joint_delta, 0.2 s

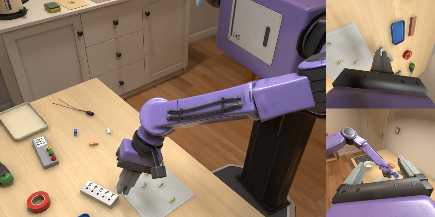R joints 142 61 72 139 84 19 18, 382 13 459, 43 88 -20, 89 -37 29, 94. L joints 109 34 50 97 61 53 130, 609 164 73, 46 -4 -89, 84 -29 45, 5. Torso joints 737. Camera 755 651 697, -37 -70 -61, -89 46 0

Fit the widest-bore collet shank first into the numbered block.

R500500500500501500499500 L471488536443579519501495
